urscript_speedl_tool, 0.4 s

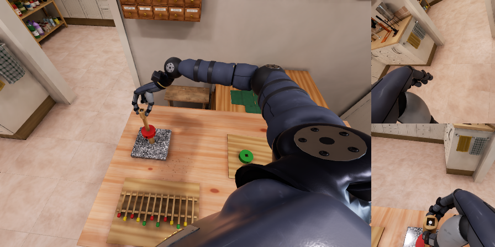R -177 504 437, -18 86 -48, -94 0 35, 21, tips 15 28 124, 24 64 125, 6 64 125, -10 42 56, -22 41 51. L -571 263 67, 0 100 0, 58 0 -81, 96, tips 15 12 123, 21 -106 124, 4 -106 125, -13 -107 122, -28 -104 102. Base. Head -35 53. Camera 770, 0 80 60, 100 0 0

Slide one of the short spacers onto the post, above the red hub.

speedl(in_tool([-0.087, -0.001, 0.147, 0.01, -0.02, -0.02]), a=5) # right
rq_move(239) # right
set_thumb([0.000, 0.000, 0.000]) # right
set_index([0.000, 0.000, 0.000]) # right
set_middle([0.001, 0.004, 0.003]) # right
set_ring([0.000, 0.000, 0.000]) # right
set_little([0.000, 0.000, 0.000]) # right
speedl(in_tool([0.000, 0.000, 0.000, 0.00, 0.00, 0.00]), a=5) # left
rq_move(0) # left
set_thumb([0.000, 0.000, 0.000]) # left
set_index([0.000, 0.000, 0.000]) # left
set_middle([0.000, 0.000, 0.000]) # left
set_ring([0.000, 0.000, 0.000]) # left
set_little([0.000, 0.000, 0.000]) # left
set_base([0.000, 0.000, 0.000])
set_head([0.00, 0.00])
